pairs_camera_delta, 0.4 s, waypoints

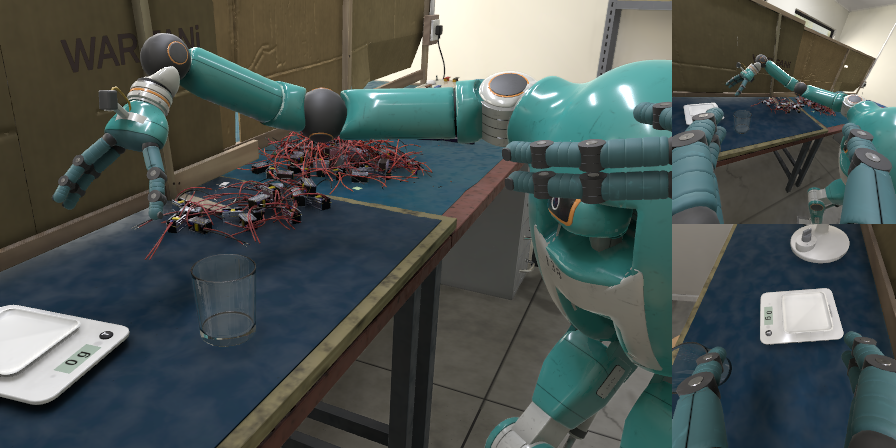R -306 -30 829, -23 92 -32, -94 -13 31, 126, tips 0 -75 146, 12 73 146, -12 74 147. L 199 -66 477, -51 -23 83, 84 -34 42, 126, tips 0 75 145, 12 -74 147, -12 -74 147. Camera 1277, 0 -93 -38

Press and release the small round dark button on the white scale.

R: position x=+0 y=-5 z=+3 rotation rx=+0.1 ry=+0.0 rz=+0.0 thumb thumb_x=+0 thumb_y=+0 thumb_z=+0 index index_x=+0 index_y=+0 index_z=+0 middle middle_x=+0 middle_y=-1 middle_z=+0 | L: position x=+0 y=+0 z=+0
